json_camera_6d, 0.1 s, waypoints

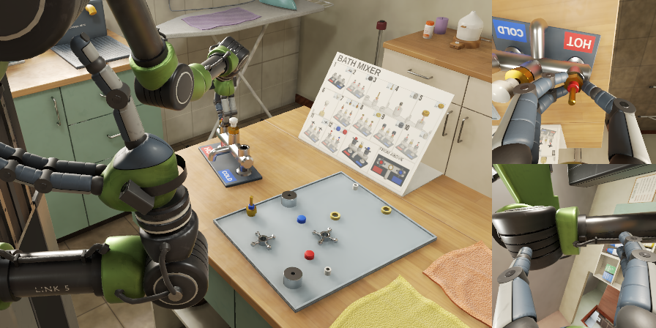R -192 -52 466, -72 -56 -41, -69 64 33, 126, tips 0 -75 146, 12 74 147, -12 74 147. L -66 -136 1531, 2 87 49, -45 -43 78, 17, tips 0 19 145, 12 -17 146, -12 -15 146. Base. Camera 1666, 0 -85 -53
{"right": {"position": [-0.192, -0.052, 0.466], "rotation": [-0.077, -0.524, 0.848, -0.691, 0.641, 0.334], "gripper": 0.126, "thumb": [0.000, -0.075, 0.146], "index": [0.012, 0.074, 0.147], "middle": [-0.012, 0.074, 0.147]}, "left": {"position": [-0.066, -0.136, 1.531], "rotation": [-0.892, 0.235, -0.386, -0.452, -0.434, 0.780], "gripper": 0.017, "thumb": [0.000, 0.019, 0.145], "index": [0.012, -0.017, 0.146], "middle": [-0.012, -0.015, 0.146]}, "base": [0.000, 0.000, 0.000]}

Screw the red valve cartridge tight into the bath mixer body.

{"right": {"position": [-0.192, -0.051, 0.465], "rotation": [-0.072, -0.526, 0.848, -0.691, 0.639, 0.338], "gripper": 0.126, "thumb": [0.000, -0.075, 0.146], "index": [0.012, 0.074, 0.147], "middle": [-0.012, 0.074, 0.147]}, "left": {"position": [-0.066, -0.136, 1.529], "rotation": [-0.984, -0.089, 0.152, 0.176, -0.497, 0.850], "gripper": 0.004, "thumb": [0.000, 0.002, 0.138], "index": [0.012, -0.002, 0.140], "middle": [-0.012, -0.004, 0.142]}, "base": [0.000, 0.000, 0.000]}
